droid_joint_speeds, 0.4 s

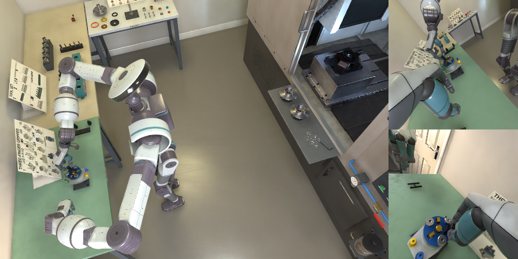R joints 94 41 -107 121 43 -53 72, 568 2 175, -2 8 -100, 89 46 2, 4, tips 21 41 152, 24 74 155, 9 56 79. L joints 110 70 -122 106 126 -51 -70, 542 327 194, 1 0 -100, -6 100 0, 19, tips 22 -31 153, 23 -85 155, 9 -55 93. Torso joints 570. Base. Camera -76 993 1805, -11 -52 -84, -96 28 -5

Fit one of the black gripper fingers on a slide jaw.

[-0.03, 0.00, 0.00, -0.01, -0.03, 0.01, 0.00, 1.00, 0.000, 0.000, 0.000, 0.000, 0.000, 0.000, 0.000, 0.000, 0.000, 0.00, 0.00, 0.00, 0.00, 0.00, 0.00, 0.00, 0.84, 0.000, 0.000, 0.000, 0.000, 0.000, 0.000, 0.000, 0.000, 0.000, 0.000, 0.000, 0.000, 0.000]
